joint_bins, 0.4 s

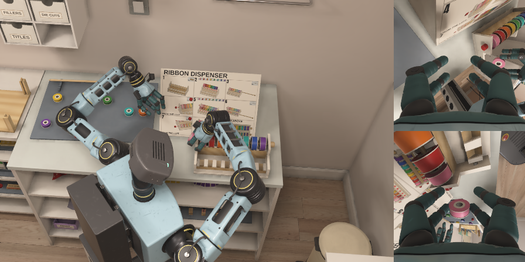R joints 112 -7 -102 72 -51 60 39, 404 210 149, -10 43 -90, -85 -50 -15, 50, tips 19 -33 131, 19 33 131, -19 27 132, -19 -27 132. L joints 127 110 -104 110 -64 98 -53, 347 422 169, 22 -51 -83, 41 -73 55, 39, tips 19 27 131, 19 -27 131, -19 -27 131, -19 27 131. Torso joints 569. Base. Camera -261 -671 1544, 38 51 -77, 81 -58 2

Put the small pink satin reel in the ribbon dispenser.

146 132 117 152 106 137 113 115 128 128 128 128 128 128 128 128 128 128 128 128 107 99 129 79 88 129 121 88 128 128 128 128 128 128 128 128 128 128 128 128 128 128 128 128
